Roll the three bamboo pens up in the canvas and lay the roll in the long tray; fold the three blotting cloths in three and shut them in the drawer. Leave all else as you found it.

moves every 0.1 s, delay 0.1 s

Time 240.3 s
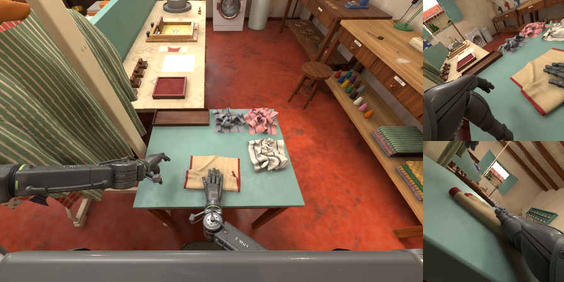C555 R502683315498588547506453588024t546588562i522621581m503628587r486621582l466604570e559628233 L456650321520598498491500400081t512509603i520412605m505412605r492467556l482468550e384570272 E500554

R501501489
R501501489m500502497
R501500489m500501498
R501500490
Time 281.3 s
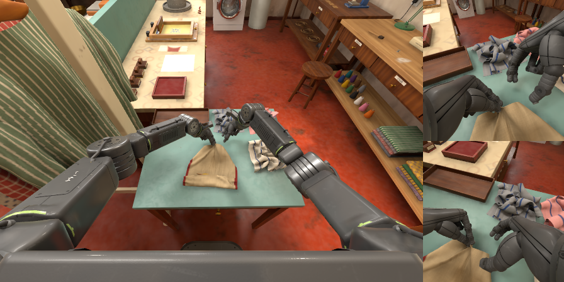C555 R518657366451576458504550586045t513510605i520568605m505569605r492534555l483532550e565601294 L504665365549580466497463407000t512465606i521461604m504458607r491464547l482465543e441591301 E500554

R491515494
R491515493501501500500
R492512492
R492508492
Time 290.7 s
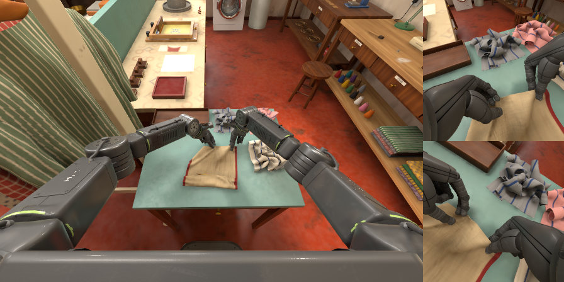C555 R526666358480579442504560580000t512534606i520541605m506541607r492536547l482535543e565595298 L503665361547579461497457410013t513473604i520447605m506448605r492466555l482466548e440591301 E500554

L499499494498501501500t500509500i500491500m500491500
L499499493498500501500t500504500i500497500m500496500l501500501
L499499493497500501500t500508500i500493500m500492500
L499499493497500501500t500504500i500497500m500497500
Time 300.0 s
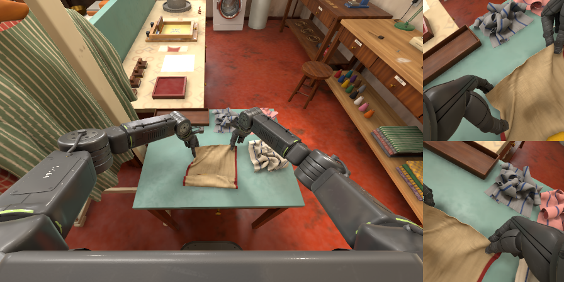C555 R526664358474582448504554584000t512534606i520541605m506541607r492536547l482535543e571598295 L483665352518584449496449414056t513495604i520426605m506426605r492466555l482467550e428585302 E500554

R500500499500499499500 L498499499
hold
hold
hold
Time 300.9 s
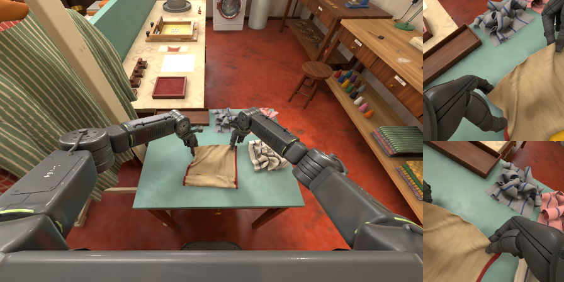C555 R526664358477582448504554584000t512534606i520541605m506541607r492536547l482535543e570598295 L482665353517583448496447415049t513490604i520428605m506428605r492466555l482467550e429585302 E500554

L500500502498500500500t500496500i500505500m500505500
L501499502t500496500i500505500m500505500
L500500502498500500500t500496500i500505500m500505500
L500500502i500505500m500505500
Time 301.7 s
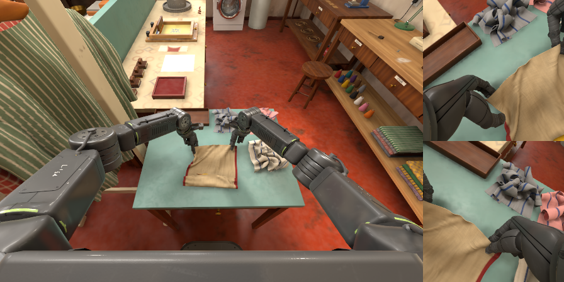C555 R526664358477582448504554584000t512534606i520541605m506541607r492536547l482535543e570598295 L482665355516582444496444417030t513483604i520440605m506440605r492466556l483467550e434585303 E500554

L501500502498500500500t500494500i500505500m500505500
L500500502t500496500i500505500m500505500
L500500502498500500500t500494500i500505500m500505500
L500500502t500496500i500505500m500505500
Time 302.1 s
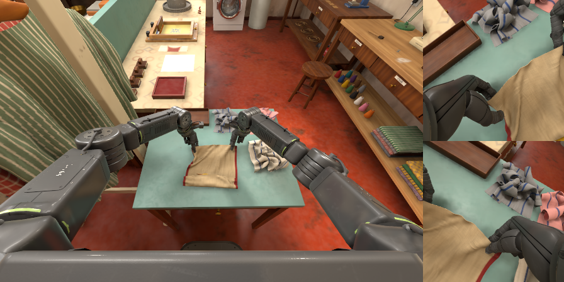C555 R526664358477582448504554584000t512534606i520541605m506541607r492536547l482535543e570598295 L482666356516580442496442419019t513477604i520446605m506446605r492466556l483467550e437586304 E500554

Lt500496500i500506500m500505500
L500500501499500501500t500496500i500506500m500505500
L500500501t500496500i500506500m500505500
L500499501499500500500t500496500i500506499m500505500
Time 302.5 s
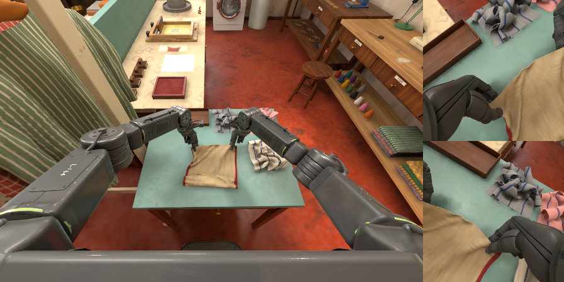C555 R526664358477582448504554584000t512534606i520541605m506541607r492536547l482535543e570598295 L482666357516579441496441420008t513472604i520453606m506452605r492466556l483467550e440586304 E500554

Lt500496500i500506499m500505500
Lt499495500i500505499m500506500
Lt499495500i500504499m500506500
Lt500494500
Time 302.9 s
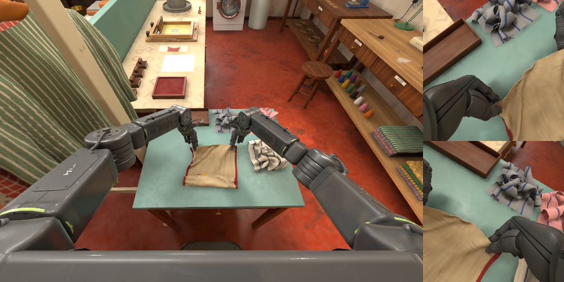C555 R526664358477582448504554584000t512534606i520541605m506541607r492536547l482535543e570598295 L482666357516578440496440420000t513468605i521459605m506458606r492466556l483467550e441586304 E500554

Lt500493499
Lt501491497i498504498m499505497r500500499
Lt501486495i497506498m498508496r500500498l500500498
Lt501484494i497507497m498508495r500500497
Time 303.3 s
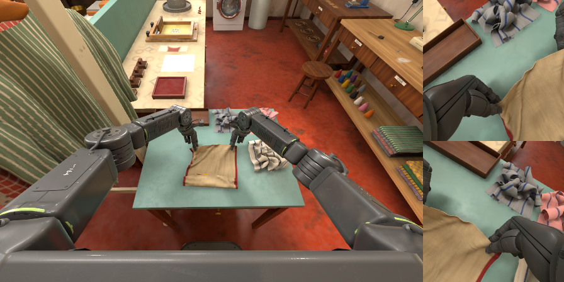C555 R526664358477582448504554584000t512534606i520541605m506541607r492536547l482535543e570598295 L482666357516578440496440420000t513468606i521460605m506459607r492466556l483467550e441586304 E500554

Lt501485495
Lr500500498l501500498
Lr500500498
Lr500500498l501500498
L500499499r500500498l500500498
R500500501502500499500 L500500503503501500500r500500498l500500498
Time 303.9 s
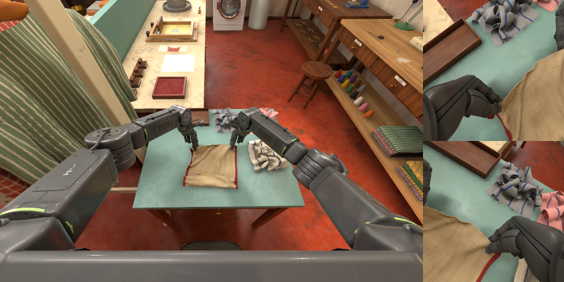C555 R526664358477582448504554584000t512534606i520541605m506541607r492536547l482535543e570598295 L482666357516578440496440420000t513466605i522460605m505461606r492467552l483467547e441586304 E500554

R500501504505500499500 L500500507506501500500r500500498l500500498
R499503507506500498500 L499500511509501500500r500500498
R499503508507501498500 L499500512509501500500r500499498l500499499
R499503508507501498500 L499501512510501500500l500499499
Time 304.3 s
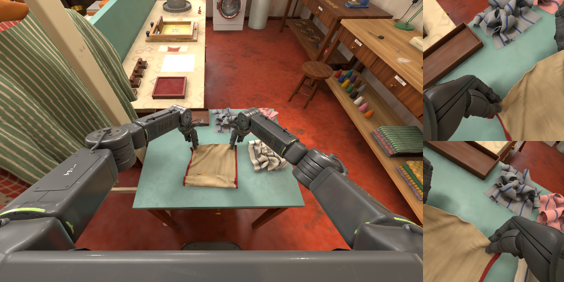C555 R526665359478584451505551586000t512534606i520541605m506541607r492536547l482535543e570598295 L482666360516582444495444417000t513466605i522460605m505461606r492467549l482467544e442586304 E500554

R500503508507500498500 L499501512510501500500
R500504508507500499500 L499501511510501501500r500499499l500499499
R500503507506500499500 L499501511509501500500
R500502504 L499500507506501500500
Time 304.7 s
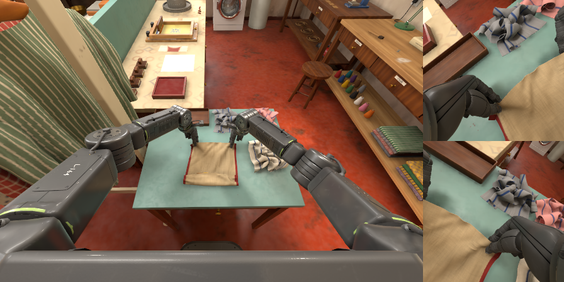C555 R526667363479588458506544590000t512534606i520541605m506541607r492536547l482535543e569598295 L482667365515587454494454411000t513466605i522460605m505461606r492466548l482466543e442586304 E500554

R500501502503500499500 L500500503r499499499
hold
R500499499
R500499498500500500500 Lr500499500
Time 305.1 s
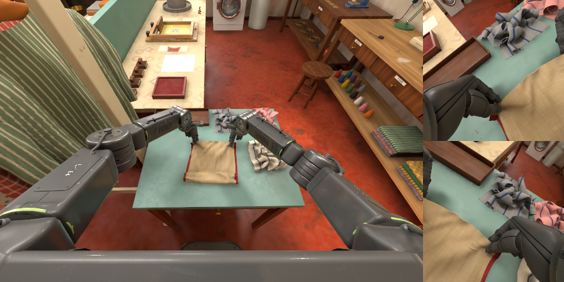C555 R526668365480590462506540591000t512534606i520541605m506541607r492536547l482535543e568598295 L482668368514590458494459409000t513466605i522460605m505461606r491465547l482465543e442586304 E500554

hold
R500498498 L500498498
R500495498 L500495497501500500500
R501492497501500500500 L499491497502500500500
R501487496 L499487495503500500500
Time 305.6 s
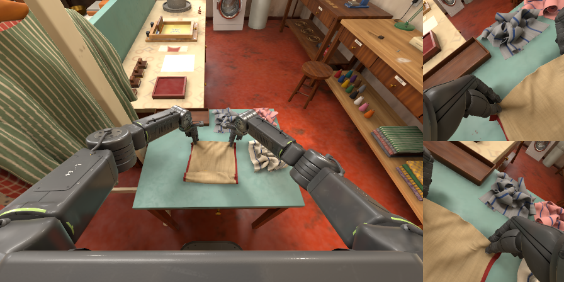C555 R526667364480590462506540591000t512534606i520541605m506541607r492536547l482535543e569598295 L482668367514590458494459409000t513466605i522460605m505461606r492464547l482465543e442586304 E500554

R500484494502500500500 L499483494503500500500e481489502
R499482493502500500500 L499482492503500500500e480488502
R500482492503500500500 L499482491503500500500e480488501
R500483491503500500500 L499482490503500500500
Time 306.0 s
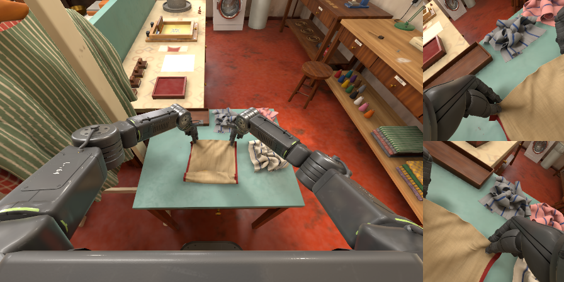C555 R526663363480591463507538592000t512534606i520541605m506541607r492536547l482535543e573598294 L482663366514591462494462408000t513466605i522460605m505461606r492464547l482465543e434583304 E500554

R500483490504500500500 L500482489504500499500
R499483489504500500500e515498496 L499483488504500499500
R499483488504500500500 L499484487504500499500
R499484487504500499500 L499484487504500500500
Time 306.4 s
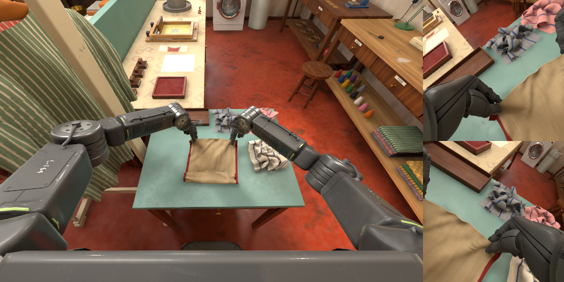C555 R526657360480593468507534594000t512534606i520541605m506541607r492536547l482535543e579599292 L482657363515593466493467406000t513466605i522460605m505461606r492464547l482465543e426580304 E500554

R499484486504500500500 L499484487504500500500
R499485486504500500500 L499485486505500500500
R499486486505500500500 L499486485505500499500
R498487485505500500500 L499487484505500499500
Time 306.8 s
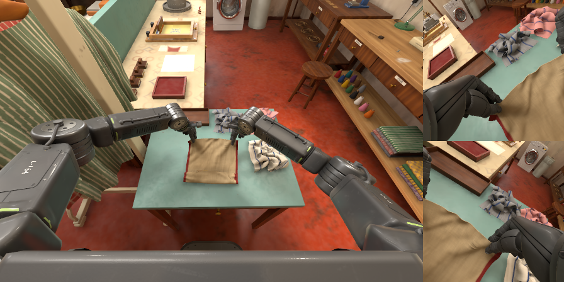C555 R526652357481594472507530595000t512534606i520541605m506541607r492536547l482535543e584598289 L481652360515594470494471405000t513466605i522460605m505461606r492464547l482465543e420577302 E500554

R499488484506500499500 L499488484505500499500
R499488484505500500500 L499488484505500500500
R499489483506500500500 L499489483505500500500e487494495
R499489482505500500500 L499489482506500500500
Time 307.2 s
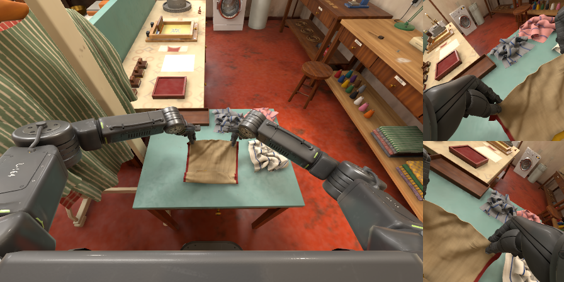C555 R525647352481596479507523597000t512534606i520541605m506541607r492536547l482535543e589599286 L481648355516596477494478403000t513466605i522460605m505461605r492464547l482465543e414576300 E500554

R499490482505500499500 L499490482506500499500
R499492484505500499500 L499492484505500499500
R499494487 L499494487
R499496492502499500500 L499496492502500500500
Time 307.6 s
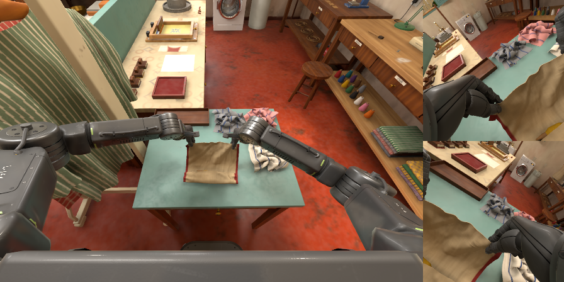C555 R525644346482597485507516598000t512534606i520541605m506541607r492536547l482535543e592600283 L481644349516597484494485401000t513466605i522460605m505461605r492464547l482465543e409574297 E500554

L500498496
hold
hold
hold
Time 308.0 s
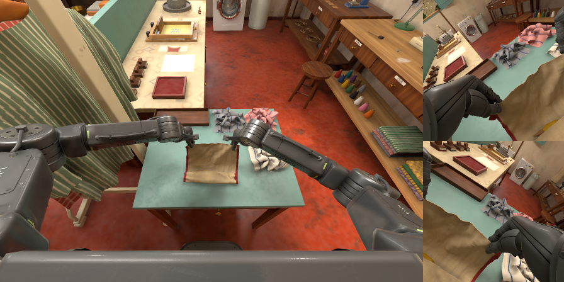C555 R525643345482597487507515599000t512534606i520541605m506541607r492536547l482535543e593600282 L481643347516598486494487401000t513466605i522460605m505461605r492464547l482465543e408575296 E500554

hold
L500500499
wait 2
R500497495502500500500 L500498495501500500500
R500495491503500500500 L500495491503500500500
R500493486505500500500 L499492486504500500500
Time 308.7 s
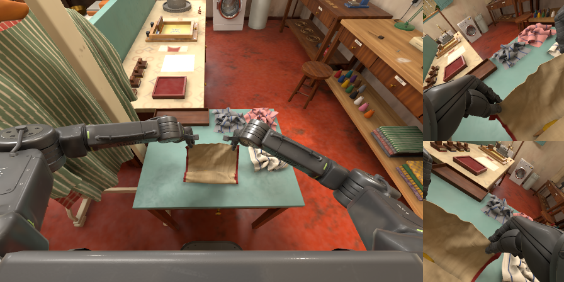C555 R525643344482598488507514599000t512534606i520541605m506541607r492536547l482535543e593600282 L481643347516598486494487401000t513466605i522460605m505461605r492464547l482465543e408575296 E500554

R499491483506500500500 L499491482505500499500
R498491480507500500500 L499491480506501499500
R498492479507500499500e508500491 L499492480507501499500
R499494479507500499500 L499493480507500500500
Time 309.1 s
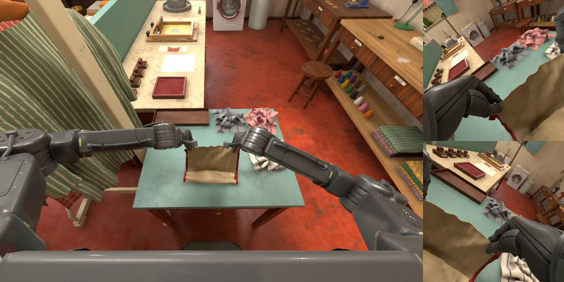C555 R524640340482598494507508599000t512534606i520541605m506541607r492536547l482535543e596600279 L480641342517598491493492401000t513466605i522460605m505461605r492464547l482465543e404575293 E500554

R499495480507500499500 L498495480506500500500
R499497480507500500500 L499497480506500499500
R499498480507500500500 L499498480507500499500
R498500479508500500500 L499500479508500499500
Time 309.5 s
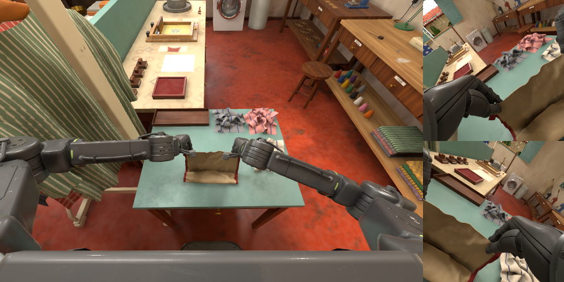C555 R524639332483598503507498600000t512534606i520540605m506541607r492536547l482535543e599601275 L480639335517598500493501400000t512466605i522460605m505461605r492464547l482465543e401577290 E500554

R498501478509500499500 L499501478509500500500e493507490
R499502478509500499500 L498502478509500500500
R499504478509500499500 L499503478509500499500
R499504479510500500500 L499504479509500499500
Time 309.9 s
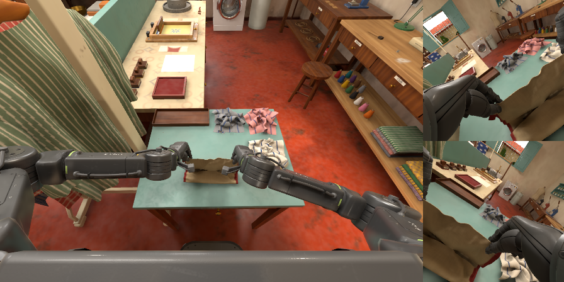C555 R524639326484598513507488599000t512534606i520540605m506541607r492536547l482535543e601603270 L479640329518598511493512401000t512466605i522460605m505461605r492464547l482465543e398579286 E500554

R498505479510500499500 L499505479510500499500
R498506479509500499500 L499506479510500499500
R498507480509500499500 L499506480509500499500
R499508480508500500500e499512476 L498508480508500499500
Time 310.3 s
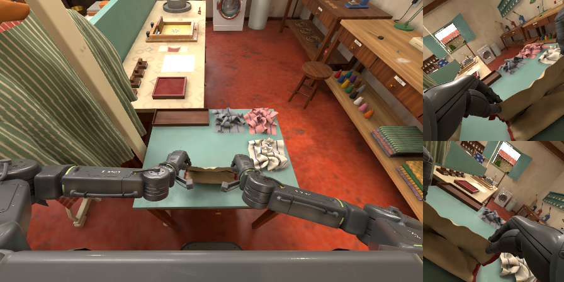C555 R523641319484596524507477597000t512534606i520540605m506541607r492536547l482535543e601606264 L479641322519596522493523403000t512466605i522460605m505461605r492464547l482465543e397584281 E500554

R499509481508500500500e497514470 L498509481508500499500
R499510481508500500500e495515466 L499510481508500500500
R499511482508500499500e494513466 L499511482508500500500
R498513482508500499500e494512466 L499513483508500500500
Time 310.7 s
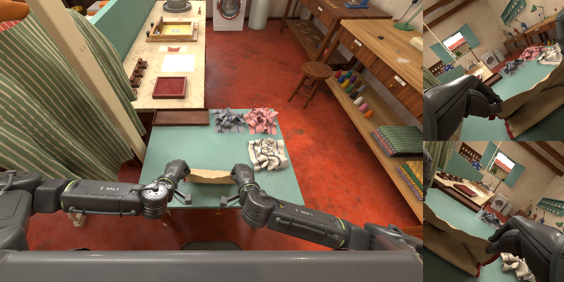C555 R523644313485593533507467594000t512534606i520540605m506541607r492536547l482535543e601610254 L479644316519593531493532406000t512466605i522461605m505461605r492464547l482465543e396588277 E500554

R499513484508500499500e493511466 L499513484508500499500e500517481
R499514485508500500500e493509468 L499514485507500499500e500519477
R499514485507500500500e494506474 L499514485506500499500e500519474
R499515486506500500500 L499515486506500500500e501517476
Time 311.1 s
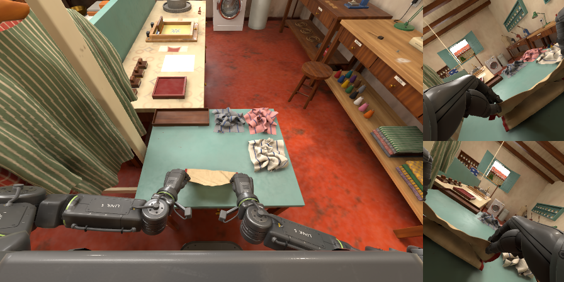C555 R522649308485590542506459591000t512534606i520540605m506541607r492536547l482535543e599614243 L478649311520590539494541409000t512466605i522461605m505461605r492464547l482465543e396594271 E500554

R499516487505500500500 L499516487505500500500e501516476
R500517489505500500500 L499516488505500500500e502516476
R499517489505500500500 L499517490505500499500e503515477
R500515491504500499500 L500515491505500499500
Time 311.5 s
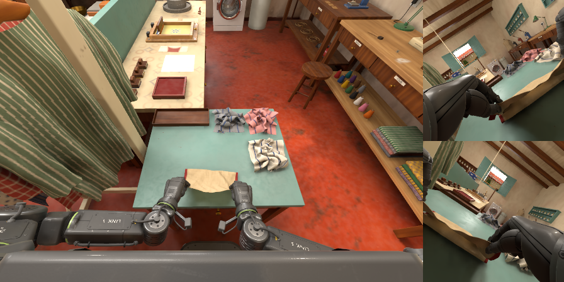C555 R522654305485587547506453588000t512534606i520540605m506541607r492536547l482535543e598615237 L478654307520587544494546412000t512466605i522461605m505461605r492464547l482465543e397600263 E500554

R499512492503500499500 L500512493
R500507495 L500507495502500500500
hold
hold
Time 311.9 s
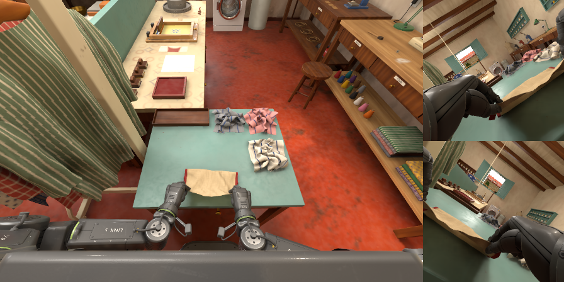C555 R522658303486585550506450586000t512534606i520540605m506541607r492536547l482535543e596616235 L478658306521585547494550413000t512466605i522461605m505461605r492464547l482465543e398603259 E500554

hold
hold
hold
R500500500
L500499500
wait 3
R500501498501500500500 L500501498501500500500
R500503496 L500503496
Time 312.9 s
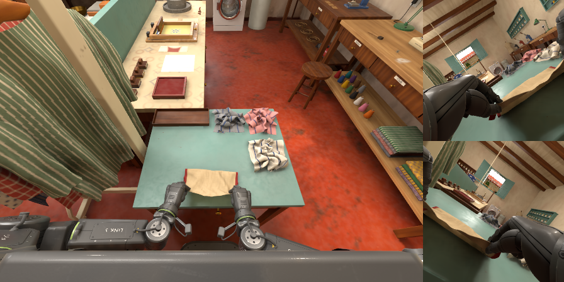C555 R522658303486585550506450586000t512534606i520540605m506541607r492536547l482535543e596616235 L478658306521585547494550413000t512466605i522461605m505461605r492464547l482465543e398603258 E500554

R500505493 L500505493
R500506491 L500507491501500500500
R500507491501500500500 L500508491
R500508492 L501508492501500500500e503506491
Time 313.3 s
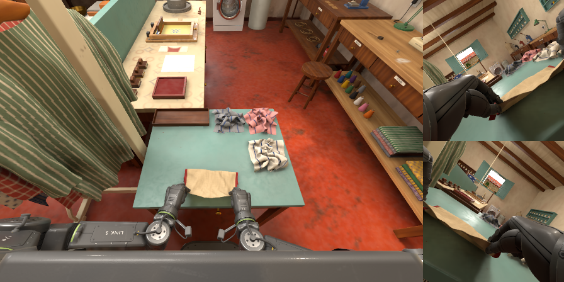C555 R522660301486585551506449586000t512534606i520540605m506541607r492536547l482535543e596616234 L478660304521585548494550414000t512466605i522461605m505461605r492464547l482465543e398604258 E500554

R500509493 L501508493501500500500e503507489
R500509494501500500500 L500509494502500500500e503507488
R500510495 L500510495
R500510496501500500500 L500510496
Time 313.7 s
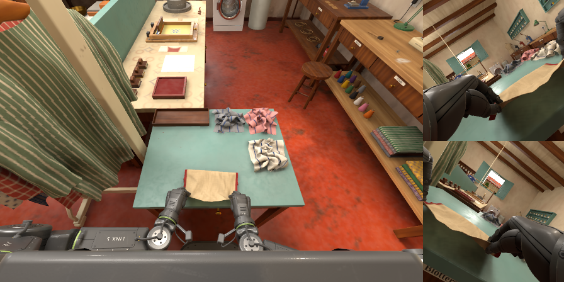C555 R522663299486584552506449586000t512534606i520540605m506541607r492536547l482535543e595616233 L478663302521584550494552415000t512466605i522461605m505461605r492464547l482465543e399606254 E500554

R500511496501500500500 L500510496501500500500
R500511497 L500511497
R499509497501500500500 L500510497
R500507498 L500507498501500500500
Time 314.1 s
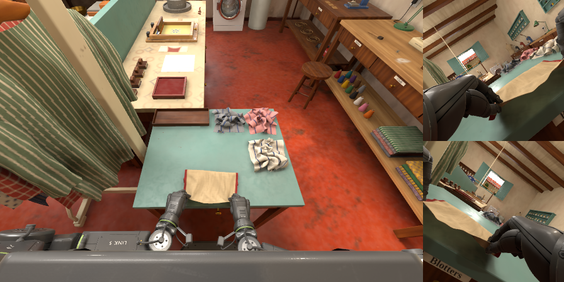C555 R522667298486584553506447585000t512534606i520540605m506541607r492536547l482535543e594617232 L478667301521584551494553415000t512466605i522461605m505461605r492464547l482465543e400608253 E500554

R500504499 L500504499
hold
hold
hold
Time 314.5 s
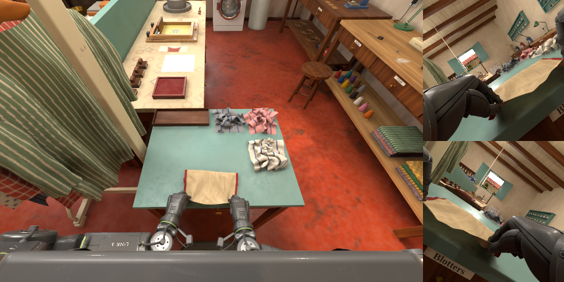C555 R522669298486584553506447585000t512534606i520540605m506541607r492536547l482535543e593617232 L478669301521583551494553416000t512466605i522461605m505461605r492464547l482465543e401608253 E500554

R500501502499500500500 L500501502498500500500
R500503504497500501500 L500503505496500500500
R501504507495500501500 L500504507494500500500
R501504507494500501500 L501504507494500501500
L501502505
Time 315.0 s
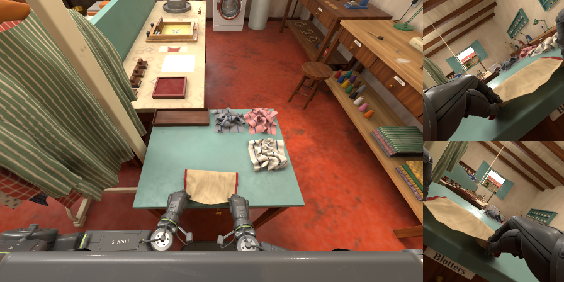C555 R522670299486585551506450586000t512534606i520540605m506541607r492536547l482535543e593617233 L478670302521585548494550414000t512466605i522461605m505461605r492464547l482465543e401608254 E500554

L501500502498500500500
hold
hold
L500500499
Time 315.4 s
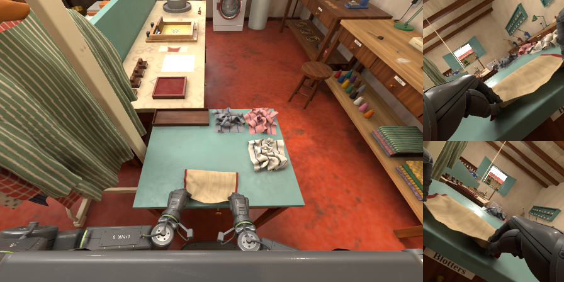C555 R522670300485587548506453588000t512534606i520540605m506541607r492536547l482535543e594617234 L478670303521587545494547412000t512466605i522461605m505461605r492464547l482465543e401608254 E500554

R500500500i498493497l500501500 L500500500
R500499501t501512496i499496498m499496496r500500501l500500501 L500499501t501491497i497503499m500502498r500500501l500500501
R500498503t501509497i499498499m499497497r500499503l500499502 L500498502t501494498i498500500m501499499r500502505l500501502
R501497503t501499498i500506500m500505498r500498507l501498505 L500498502t500503499i498492500m501491500l501502506
Rt501503499i500503501m500500499r500499504l500499504 L500497502t500499499i499496500m500496500r500502506l500501504
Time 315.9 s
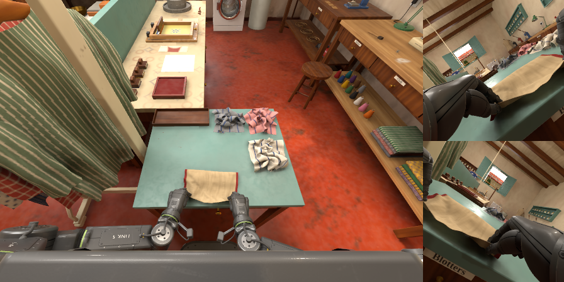C555 R522670301485587548506453588000t512533606i520540605m505541606r492535548l482535544e593617234 L478670304521587545494547412000t513466605i521459605m505460605r492465549l482466544e401608255 E500554

R501498501t501499499i500507500m500506500 Lt499505499i499492499m500491500
R501497500t500499499m500504500r500500502l500500501 L501497501t500503500i499496500m500496500r500500503l500500501
R500497501t500493498i500508499m500510499l500500501 L501497501t500508500i500492500m500492500l500500501
R500497500t500488499i500512500m500512500l500500501 Lt500512500i500489500m500489500
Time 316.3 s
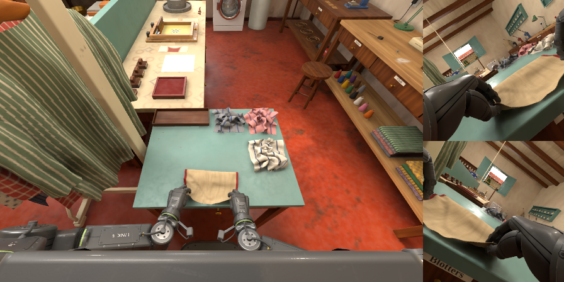C555 R522669301485587548506453588000t513533605i520546605m505546605r492534553l482533548e594617234 L478669304521587545494547412005t512469604i520452605m505452605r492467554l482467548e401608255 E500554

R500498496t500487500i500512500m500512500r500500502l500500501 L500498496t500511500i500490500l500500501
R500498492 L500498492
R500499488m500503500l501500501 L500499488
R500499488 L500499488l501500501
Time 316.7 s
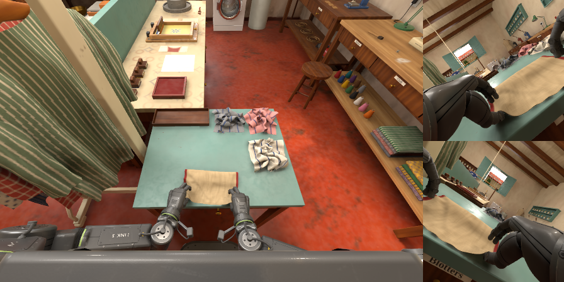C555 R522669301485587548506453588023t513522604i520557605m505558605r492534555l482533549e594617234 L478669304521587545494547412025t513479604i520442605m505442605r492466555l482467549e401607254 E500554

R500499488 L500499487
R500499489 L500499488
R500499492
hold
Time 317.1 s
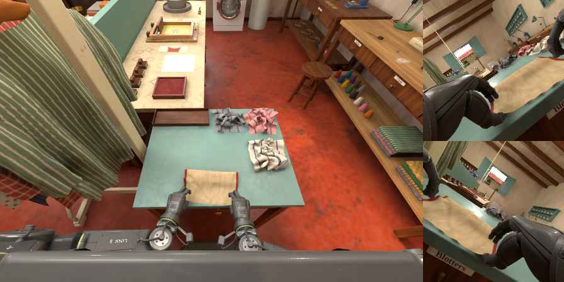C555 R522668297485587548506453588028t513519604i520560605m505560605r492534556l482533550e595617232 L478668300521587545494547412028t513481604i520441605m505441605r492466555l482467550e400608252 E500554

hold
R500500499
hold
R501498499t500499500i500501500m500501500 L501498499t500503500i500496500m500496500
R502492498499500500500e506496503 L502491498499499501500t500509500i500491500m500490500
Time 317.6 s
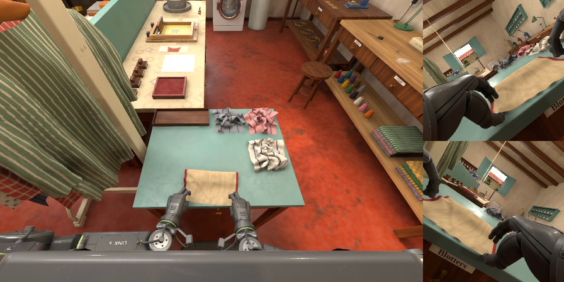C555 R522668296485587548506453588028t513519604i520560605m505560605r492534556l482533550e595616231 L478668299521587545494547412028t513481604i520441605m505441605r492466555l482467550e400608252 E500554

R505483497498499501500t500496500i500503500m500503500 L503482498497499502500t500503500i500497500m500497500
R509474497497499502500t500494500i500505500m500505500 L505475499495499503500t500506500i500494500m500494500
R513469498497498502500 L507473501493499504500t500509500i500491500m500492500e498499499
R518468501497498502500 L511477504492499504500t500515500i500485500m500485500e503505497
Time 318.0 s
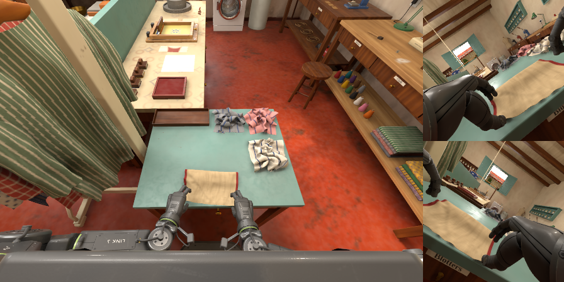C555 R524663295484588545506455589036t513515604i520563605m505564605r492534556l482533550e598614232 L479663299518589542494543410042t512488604i520434605m505433605r492466555l482467550e399607252 E500554

R522471504498498501500 L513484508492499504500t500518500i500483500m500483500e509509497
R526474508498498500500 L516489514492499504500t500514500i500487500m500487500e515513500
R529477511498498500500 L518492520492499504500e520514505
R533478515498498500500 L520493525492500504500m500497500e524515510
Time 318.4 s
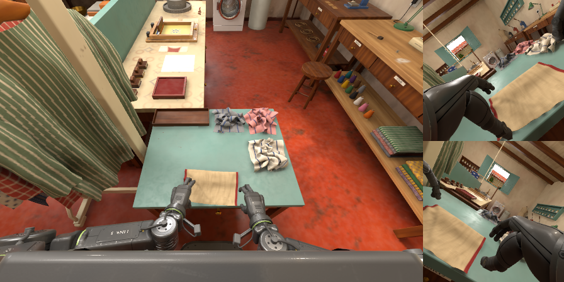C555 R531653297482589542504458591040t512513604i520565605m505565605r492534556l482533550e607607233 L483657302513594533493534406080t512507604i520414605m506415605r492466555l482467550e402609252 E500554

R535479517498498500500 L521494527492500504500e528516511
R536480519498498500500 L521495529492500504500e529514516
R535480520498498500500 L520496528492499504500
R534480520498498500500 L519496525492500504500
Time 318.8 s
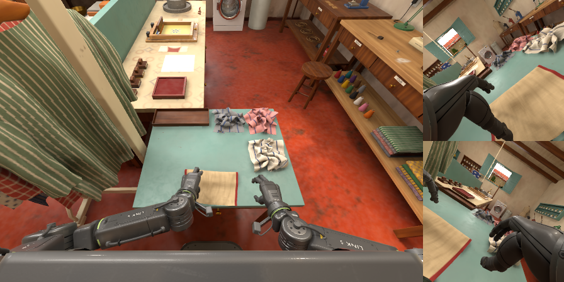C555 R543646303481590539502461592040t512513604i520565605m505565605r492534556l482533550e618595237 L490656311508597523492524403081t512508604i520413605m506414605r492466555l482467550e410614255 E500554

R532478521498498500500 L517497520492500503500
R529477520498499499500 L514500516494500503500
R526476520498500499500 L511502513495499502500
R525476520497500498500 L510505511496500502500
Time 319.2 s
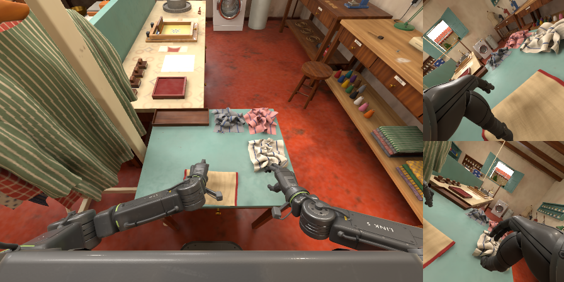C555 R554638310480591536500463593040t512513604i520565605m505565605r492534556l482533550e625581241 L496656318504599514492515401081t512508604i520413605m506414605r492466555l482467550e419617263 E500554

R524475522497500498500 L510508510496500502500
R523475524497500498500 L509511509497500502500
R521475524497501499500 L508512508497500502500
R518478521498501499500 L505512505497500501500
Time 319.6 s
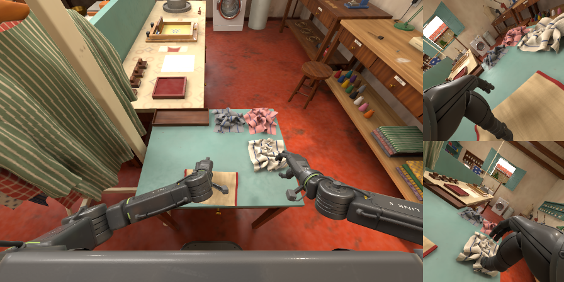C555 R563630318482593532499467594040t512513604i520565605m505565605r492534556l482533550e629569243 L499659322502600510492510401081t512508604i520413605m506414605r492466555l482467550e425617267 E500554

R513482517498501499500 L504510503497500501500
R507489510 L502506501
R503494504
hold
